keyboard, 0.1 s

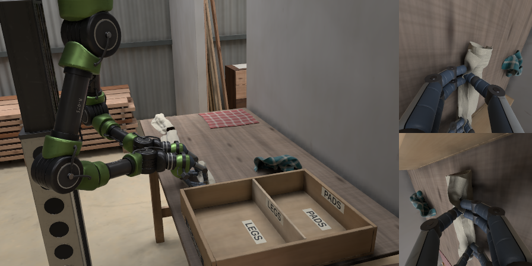R -14 645 1195, 63 76 16, -73 65 -19, 0, tips 0 -11 146, 12 0 143, -12 2 146. L -46 654 1326, 62 77 17, 74 -64 20, 0, tips 0 5 147, 12 -7 147, -12 -5 148. Base. Camera 685, -2 35 94, 100 4 0

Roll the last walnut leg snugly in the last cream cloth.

R> r1 j1 L> r1
